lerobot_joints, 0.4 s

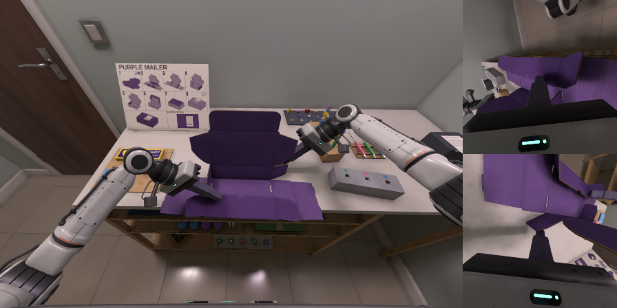R joints 60 38 -61 58 104 -80 10, 555 -197 826, -6 62 -78, 2 79 62, 0. L joints 21 29 -29 107 72 -81 39, 408 47 832, 1 -70 -71, 0 71 -70, 0. Torso joints 359. Base. Head 0 48. Camera 149 0 1327, 67 0 -74, 0 -100 0
{"right_j1.pos": 60.0, "right_j2.pos": 37.7, "right_j3.pos": -61.5, "right_j4.pos": 57.6, "right_j5.pos": 103.9, "right_j6.pos": -79.8, "right_j7.pos": 9.9, "right_grip.pos": 0, "left_j1.pos": 21.0, "left_j2.pos": 29.3, "left_j3.pos": -28.9, "left_j4.pos": 107.1, "left_j5.pos": 72.3, "left_j6.pos": -81.3, "left_j7.pos": 38.9, "left_grip.pos": 0, "t1.pos": 359.4, "forward.pos": 0.0, "left.pos": 0.0, "turn_left.pos": 0.0, "pan.pos": 0.1, "tilt.pos": 48.1}

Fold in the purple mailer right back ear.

{"right_j1.pos": 47.4, "right_j2.pos": 57.3, "right_j3.pos": -58.1, "right_j4.pos": 90.5, "right_j5.pos": 101.2, "right_j6.pos": -63.9, "right_j7.pos": 22.2, "right_grip.pos": 0, "left_j1.pos": 21.0, "left_j2.pos": 29.2, "left_j3.pos": -29.2, "left_j4.pos": 106.7, "left_j5.pos": 71.9, "left_j6.pos": -81.5, "left_j7.pos": 39.0, "left_grip.pos": 0, "t1.pos": 359.1, "forward.pos": 0.0, "left.pos": 0.0, "turn_left.pos": 0.0, "pan.pos": -0.1, "tilt.pos": 48.0}
